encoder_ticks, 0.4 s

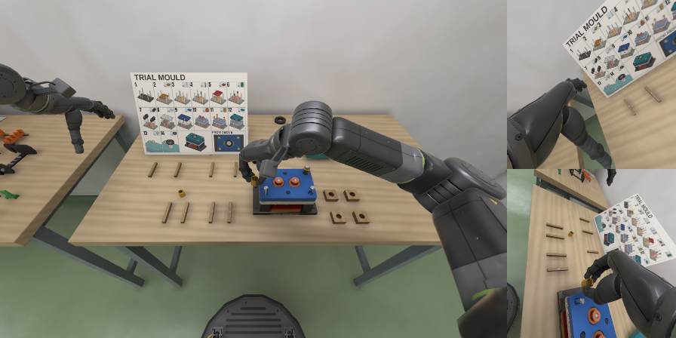R joints 75 32 -66 119 66 -76 28, 406 -2 144, 0 1 -100, 59 81 1, 12, tips 15 32 124, 24 59 126, 7 59 126, -10 42 56, -22 41 51. L joints 98 74 -83 93 79 -67 21, 520 441 204, 1 0 -100, -100 -1 -1, 96, tips 15 31 112, 21 -123 112, 4 -124 113, -13 -124 110, -29 -120 89. Torso joints 299. Base. Head 0 46. Camera 90 2 529, 67 0 -74, 0 -100 0
2897,2408,1294,3397,2797,1183,2367,12,15,32,124,24,59,126,7,59,126,-10,42,56,-22,41,51,3161,2892,1106,3109,2952,1280,2287,96,15,31,112,21,-123,112,4,-124,113,-13,-124,110,-29,-120,89,299,0,0,2048,2047,2568

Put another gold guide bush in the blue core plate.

2895,2459,1308,3463,2771,1138,2471,0,16,43,121,23,53,124,6,53,123,-11,43,56,-21,41,51,3161,2891,1106,3108,2952,1281,2286,96,15,31,112,21,-123,113,4,-124,113,-13,-124,110,-30,-120,88,299,0,0,2048,2048,2568
